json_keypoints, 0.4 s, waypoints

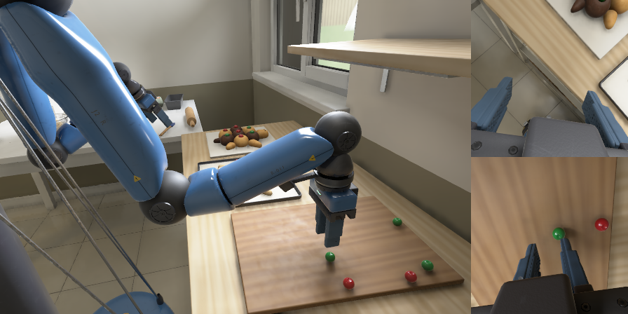R 419 -478 72, 2 -1 -100, -55 -84 0, 30. L 438 251 173, 52 5 -85, 10 -100 0, 94. Base. Camera 12 -675 459, 59 68 -43, 74 -67 -6
{"right": {"points": [417.4, -477.2, 191.7, 433.1, -457.4, 71.8, 405.9, -498.8, 71.6]}, "left": {"points": [375.8, 245.4, 275.3, 443.8, 194.6, 173.0, 432.7, 308.1, 172.9]}, "base": [0.0, 0.0, 0.000]}

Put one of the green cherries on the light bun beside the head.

{"right": {"points": [414.8, -492.9, 189.4, 428.5, -472.4, 69.4, 401.1, -513.7, 69.4]}, "left": {"points": [375.7, 245.5, 275.2, 443.7, 194.8, 173.0, 432.6, 308.3, 172.9]}, "base": [0.0, -0.1, 0.000]}
